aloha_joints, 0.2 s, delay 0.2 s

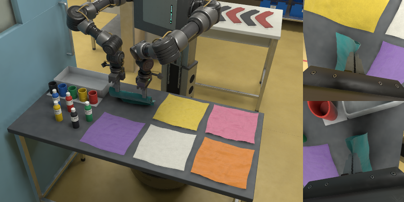R joints 84 9 -115 111 -67 -14 83, 396 -85 100, 0 0 -100, -96 -28 0, 2. L joints 85 4 -119 117 -66 -18 128, 350 69 99, 0 0 -100, 96 29 0, 2. Torso joints 865. Base. Camera 1478 931 1142, -64 -47 -61, -59 80 1
[1.479, 0.069, -2.069, 2.048, -1.157, -0.308, 2.231, 0.02, 1.468, 0.166, -2.012, 1.934, -1.171, -0.251, 1.454, 0.02, 0.865, 0.000, 0.000, 0.000]

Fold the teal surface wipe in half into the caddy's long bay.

[1.443, 0.104, -2.088, 1.947, -1.117, -0.309, 2.098, 0.00, 1.430, 0.149, -2.024, 1.801, -1.135, -0.240, 1.345, 0.00, 0.865, 0.000, 0.000, 0.000]
